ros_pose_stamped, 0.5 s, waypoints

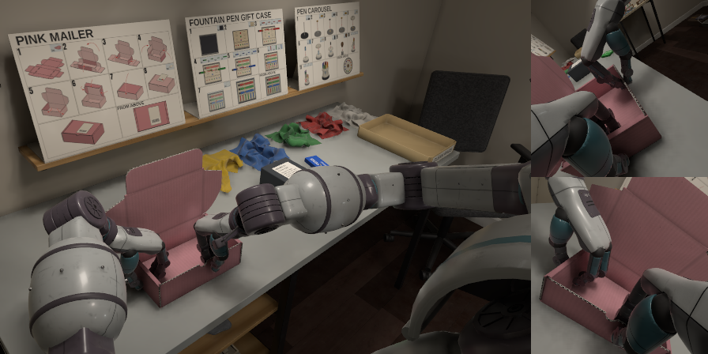R 668 27 53, 2 -1 -100, 100 -6 2, 0, tips 20 47 152, 28 63 155, 5 65 154. L 744 160 26, 1 -2 -100, 4 100 -2, 17, tips 22 -44 151, 30 -81 153, 6 -82 152. Base. Camera 109 525 763, 55 -65 -52, -72 -69 10
right_pose: {position: {x: 0.6683, y: 0.0269, z: 0.0529}, orientation: {x: 0.730, y: 0.684, z: 0.004, w: 0.009}}
right_gripper: {position: 0.0000}
right_thumb: {thumb_x: 0.0200, thumb_y: 0.0469, thumb_z: 0.1524}
right_index: {index_x: 0.0276, index_y: 0.0634, index_z: 0.1545}
right_middle: {middle_x: 0.0051, middle_y: 0.0646, middle_z: 0.1543}
left_pose: {position: {x: 0.7443, y: 0.1605, z: 0.0262}, orientation: {x: 0.018, y: 1.000, z: -0.011, w: 0.003}}
left_gripper: {position: 0.0175}
left_thumb: {thumb_x: 0.0217, thumb_y: -0.0436, thumb_z: 0.1513}
left_index: {index_x: 0.0302, index_y: -0.0810, index_z: 0.1529}
left_middle: {middle_x: 0.0063, middle_y: -0.0820, middle_z: 0.1524}
base: {forward: 0.0000, left: 0.0000, turn_left: 0.000}

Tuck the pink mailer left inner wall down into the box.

right_pose: {position: {x: 0.6679, y: 0.0263, z: 0.0450}, orientation: {x: 0.729, y: 0.684, z: 0.002, w: 0.008}}
right_gripper: {position: 0.0002}
right_thumb: {thumb_x: 0.0240, thumb_y: 0.0760, thumb_z: 0.1404}
right_index: {index_x: 0.0288, index_y: 0.0423, index_z: 0.1451}
right_middle: {middle_x: 0.0071, middle_y: 0.0535, middle_z: 0.1493}
left_pose: {position: {x: 0.7451, y: 0.1637, z: 0.0285}, orientation: {x: 0.020, y: 0.998, z: -0.058, w: 0.003}}
left_gripper: {position: 0.0000}
left_thumb: {thumb_x: 0.0254, thumb_y: -0.0737, thumb_z: 0.1399}
left_index: {index_x: 0.0294, index_y: -0.0633, index_z: 0.1478}
left_middle: {middle_x: 0.0061, middle_y: -0.0719, middle_z: 0.1502}
base: {forward: -0.0001, left: 0.0001, turn_left: 0.000}
